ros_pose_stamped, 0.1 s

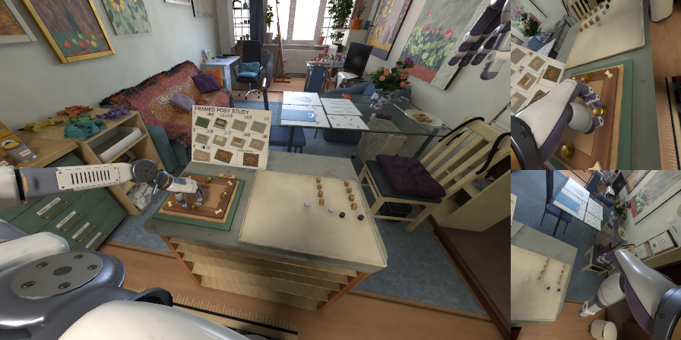R 591 -161 543, 0 0 -100, 100 0 0, 96, tips 15 -12 123, 21 106 124, 4 106 125, -13 107 122, -28 104 102. L 398 431 60, -1 1 -100, -75 66 1, 17, tips 15 -31 124, 23 -62 125, 6 -62 125, -10 -42 56, -22 -42 51. Base. Head 25 41. Camera 127 35 599, 68 32 -66, 42 -91 0
right_pose: {position: {x: 0.5910, y: -0.1611, z: 0.5430}, orientation: {x: -0.707, y: -0.707, z: 0.000, w: 0.000}}
right_gripper: {position: 0.0960}
right_thumb: {thumb_x: 0.0149, thumb_y: -0.0120, thumb_z: 0.1231}
right_index: {index_x: 0.0211, index_y: 0.1056, index_z: 0.1242}
right_middle: {middle_x: 0.0040, middle_y: 0.1063, middle_z: 0.1253}
right_ring: {ring_x: -0.0125, ring_y: 0.1067, ring_z: 0.1216}
right_little: {little_x: -0.0281, little_y: 0.1044, little_z: 0.1022}
left_pose: {position: {x: 0.3980, y: 0.4308, z: 0.0603}, orientation: {x: 0.411, y: -0.911, z: -0.004, w: 0.001}}
left_gripper: {position: 0.0165}
left_thumb: {thumb_x: 0.0152, thumb_y: -0.0309, thumb_z: 0.1239}
left_index: {index_x: 0.0234, index_y: -0.0624, index_z: 0.1251}
left_middle: {middle_x: 0.0061, middle_y: -0.0624, middle_z: 0.1247}
left_ring: {ring_x: -0.0105, ring_y: -0.0425, ring_z: 0.0560}
left_little: {little_x: -0.0219, little_y: -0.0418, little_z: 0.0510}
base: {forward: 0.0000, left: 0.0000, turn_left: 0.000}
head: {pan: 0.433, tilt: 0.720}

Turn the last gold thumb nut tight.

right_pose: {position: {x: 0.5909, y: -0.1608, z: 0.5431}, orientation: {x: -0.707, y: -0.707, z: 0.000, w: 0.000}}
left_pose: {position: {x: 0.3980, y: 0.4307, z: 0.0603}, orientation: {x: 0.230, y: -0.973, z: 0.000, w: 0.000}}
left_gripper: {position: 0.0021}
left_thumb: {thumb_x: 0.0149, thumb_y: -0.0411, thumb_z: 0.1210}
left_index: {index_x: 0.0223, index_y: -0.0554, index_z: 0.1229}
left_middle: {middle_x: 0.0060, middle_y: -0.0559, middle_z: 0.1220}
left_ring: {ring_x: -0.0107, ring_y: -0.0427, ring_z: 0.0557}
left_little: {little_x: -0.0215, little_y: -0.0417, little_z: 0.0510}
base: {forward: 0.0000, left: 0.0001, turn_left: 0.000}
